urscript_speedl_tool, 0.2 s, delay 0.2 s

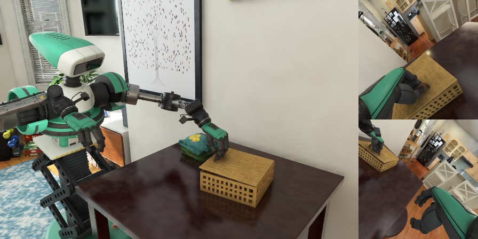R -298 385 863, 15 98 -9, 84 -17 -51, 36, tips 15 21 124, 23 72 126, 7 73 125, -10 40 66, -21 39 59. L 141 501 1021, 10 99 -10, -77 14 62, 0, tips 15 -48 122, 24 -52 124, 5 -48 124, -12 -48 120, -27 -52 109. Camera 1352, -1 32 95, 100 3 0

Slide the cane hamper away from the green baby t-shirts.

speedl(in_tool([0.000, 0.000, 0.000, 0.00, 0.00, 0.00]), a=5) # right
rq_move(158) # right
set_thumb([0.000, 0.000, 0.000]) # right
set_index([0.000, 0.000, 0.000]) # right
set_middle([0.000, 0.000, 0.000]) # right
set_ring([0.000, 0.000, 0.000]) # right
set_little([0.000, 0.000, 0.000]) # right
speedl(in_tool([-0.063, -0.014, 0.003, 0.00, 0.01, 0.06]), a=5) # left
rq_move(255) # left
set_thumb([0.000, 0.000, 0.000]) # left
set_index([0.000, 0.000, 0.000]) # left
set_middle([0.000, 0.000, 0.000]) # left
set_ring([0.000, 0.000, 0.000]) # left
set_little([0.000, 0.000, 0.000]) # left
